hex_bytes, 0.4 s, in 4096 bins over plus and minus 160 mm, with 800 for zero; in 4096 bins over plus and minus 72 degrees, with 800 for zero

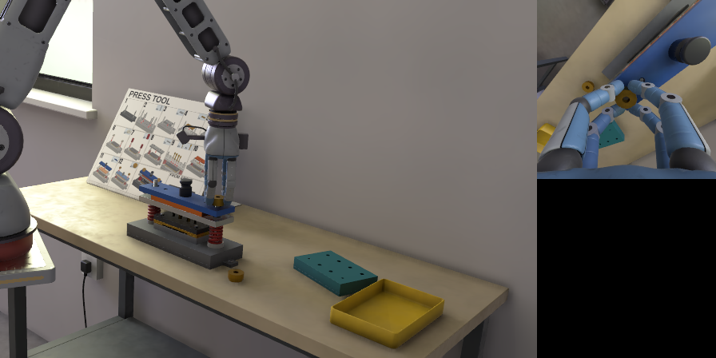R -75 371 1267, 0 100 1, -18 -1 98, 5, tips 19 -11 146, 18 10 147, -18 9 146, -18 -10 146. Camera 1308, 2 25 97, 100 -8 0

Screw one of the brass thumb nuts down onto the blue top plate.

7FD8008027F27F1D52FA580080080080080D80480080D80B800800800
